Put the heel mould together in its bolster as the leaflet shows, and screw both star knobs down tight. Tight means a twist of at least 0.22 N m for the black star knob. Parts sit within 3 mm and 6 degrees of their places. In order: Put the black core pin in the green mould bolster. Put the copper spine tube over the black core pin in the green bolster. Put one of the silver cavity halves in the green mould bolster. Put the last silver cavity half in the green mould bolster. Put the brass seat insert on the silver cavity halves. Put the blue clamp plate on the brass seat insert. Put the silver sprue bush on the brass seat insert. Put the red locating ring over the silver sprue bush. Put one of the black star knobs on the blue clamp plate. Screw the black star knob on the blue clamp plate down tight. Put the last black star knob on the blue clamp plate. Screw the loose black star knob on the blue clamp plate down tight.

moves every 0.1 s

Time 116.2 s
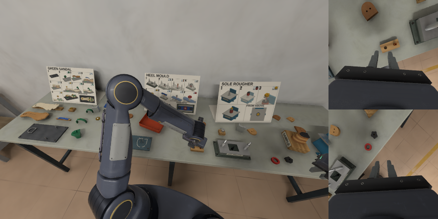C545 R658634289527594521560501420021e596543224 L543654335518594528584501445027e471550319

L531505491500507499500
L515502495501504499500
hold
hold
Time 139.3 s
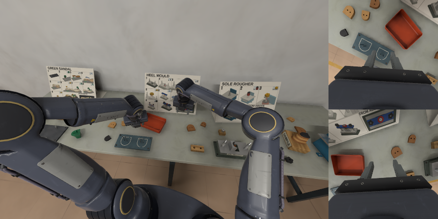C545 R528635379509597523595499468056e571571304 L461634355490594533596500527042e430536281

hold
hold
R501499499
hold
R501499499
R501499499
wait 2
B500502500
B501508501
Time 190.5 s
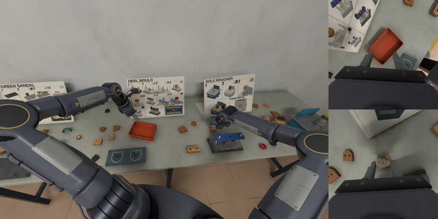C545 R585665374506593537598500483042e608578286 L456634371531594515544500410058e404555295

R501509503
R500503500
hold
R500499499
R500499499500500500460
R500499499500500500460
R500499499501500500460
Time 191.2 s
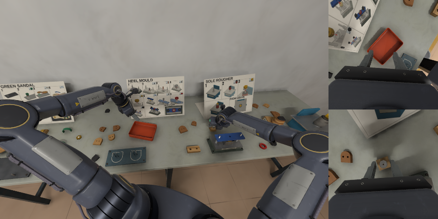C545 R585667375506593537598500482042e608580288 L456634371531594515544500410058e404555295

hold
R501499499500500500464
hold
hold
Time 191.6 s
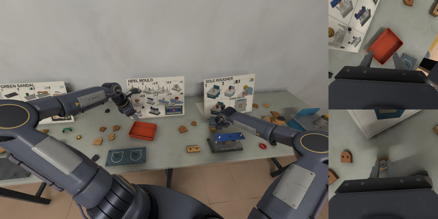C545 R585667375506593537598500483021e608579287 L456634371531594515544500410058e404555295

hold
R500487499
R501474497
R503465489500502500500
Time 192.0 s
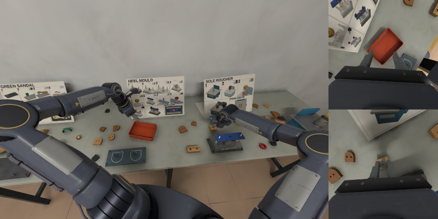C545 R586660375507593537598500482020e608577286 L456634371531594515544500410058e404555295

R507463479500505500500
R511466468500508500500
R514471462500509500500
R515472459500510500500e503473462
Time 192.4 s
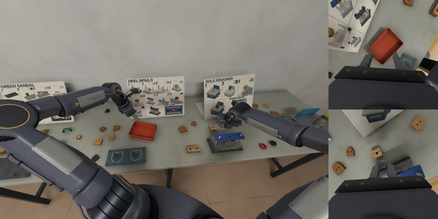C545 R590647361511592537596500471020e608565273 L456634371531594515544500410058e404555295

R516472457499511500500
R514477460499510500500
R512484465500508500500
R507500478500505501500
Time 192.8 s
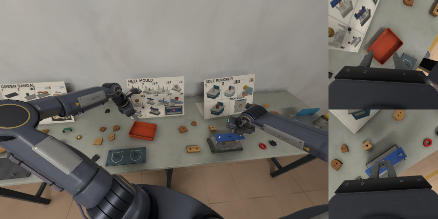C545 R596639346516592535591500459020e607554258 L457634371531594515544500410058e404555296

R504513490
R501512498
R500504500
hold
hold
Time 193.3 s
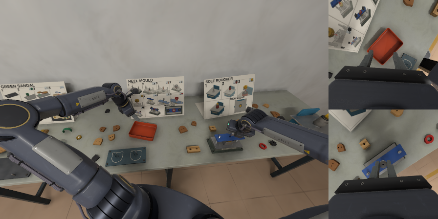C545 R596643345515593534591501458020e607555257 L457634371531594515544500410058e404555296

R500503499500500499500
R499507500
R499508500
R500506499
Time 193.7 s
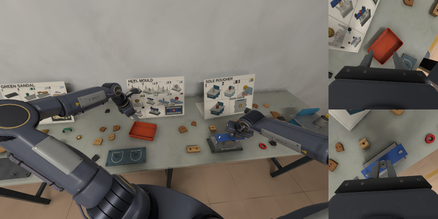C545 R596645345516593534591500458020e608555259 L457634371531594515544500410058e404555296

R500503498
hold
R500500499
hold
hold
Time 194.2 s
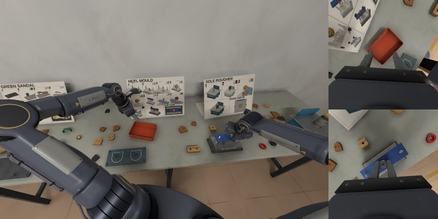C545 R596647345516593534591500458020e608556259 L457634371531594515544500410058e404555296

hold
R500500499
R500501499
R500503499
R500505499
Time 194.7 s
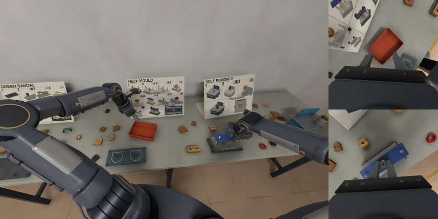C545 R596648345516593534591500458020e608556259 L457634371531594515544500410058e404555296

R500506499
R500506499
hold
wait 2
R500500499500500500537
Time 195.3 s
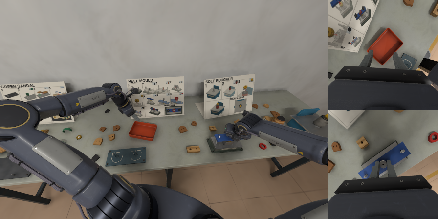C545 R596650345516593534591500458020e608557260 L457634371531594515544500410058e404555296

hold
hold
hold
hold
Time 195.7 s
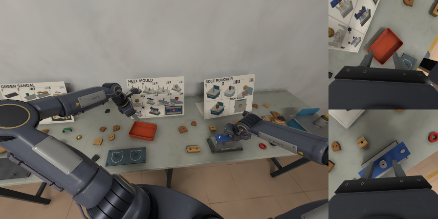C545 R596650345516593534591500458058e608557260 L457634371531594515544500410058e404555296

hold
hold
hold
R500488499
R502475498
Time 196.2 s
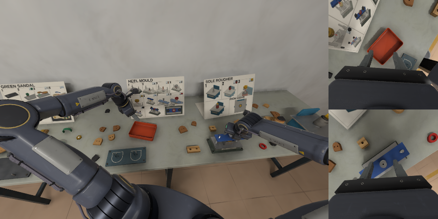C545 R596647345516593534591500458057e608556260 L456634371531594515544500410058e404555295

R509469498500502500500
R518472497500504500500
R532483496500508500500
R544495494500511500500
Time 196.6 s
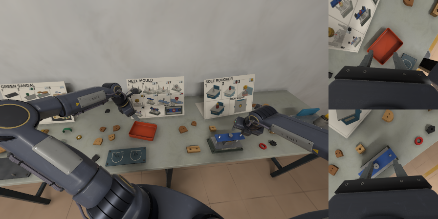C545 R606637344519593533587500450057e607553254 L457634371531594515544500410058e404555296

R550503493500512500500
R549507493500512500500
R548513494500512500500
R546519494500512500500e514515503
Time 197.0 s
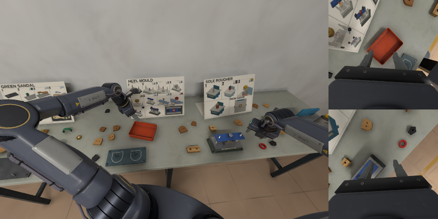C545 R627642341524593528577500436057e610556252 L457634371531594515544500410058e404555296

R544524494500512499500e515517505
R542527493500512499500
R539528494501512500500
R538529494501512500500
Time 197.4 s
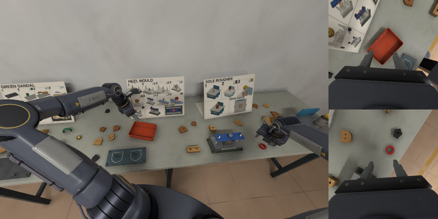C545 R642652339528593524566500424057e616563255 L456634371531594515544500410058e404555296

R531524495500509499500
R522517496500506499500
R511508498500504500500
hold
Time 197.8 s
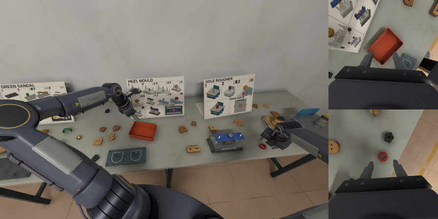C545 R652660338531593521557500418057e619569258 L456634371531594515544500410058e404555296

hold
hold
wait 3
R499499500
hold
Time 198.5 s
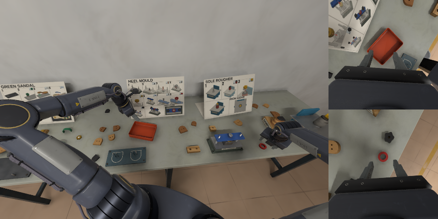C545 R652660338531593521557500418057e619569258 L456634371531594515544500410058e404555296

hold
hold
R503508501
R506518503
R508525505 L500500499
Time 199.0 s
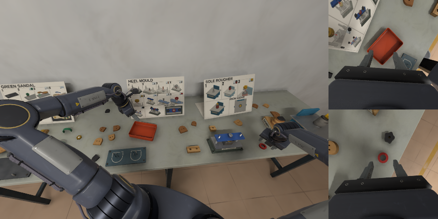C545 R654664339531593521557500418057e620571259 L456634371531594515544500410058e404555296

R508527506
R508523505
R506517503
R503508501
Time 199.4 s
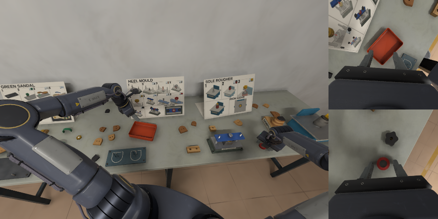C545 R657674341531593521557500418057e623579263 L456634371531594515544500410058e404555296

R501502500501500499500
hold
hold
R500499499500500500460
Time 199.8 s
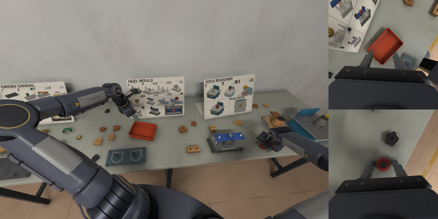C545 R657675341531592522557500418057e623579264 L456634371531594515544500410058e404555296

R500499499500500500460
R500499499500500500460
R499499499500500500460
R499499499500500500461
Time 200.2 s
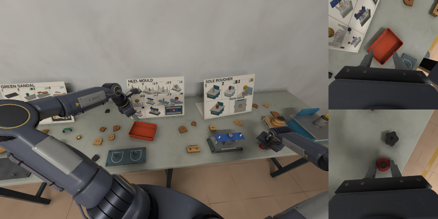C545 R657675341531593521557500418038e623579264 L456634371531594515544500410058e404555296

hold
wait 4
R500487499
R498474499500499500500
R489465500500497500500
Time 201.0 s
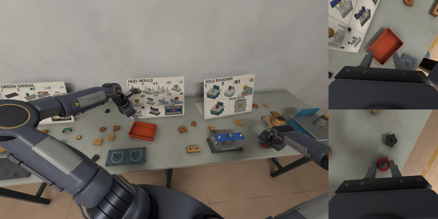C545 R657671341531592522557500418038e622576262 L456634371531594515544500410058e404555295

R479464501500494500500
R468465501500492500500
R461467501500490501500
R457469502500489501500
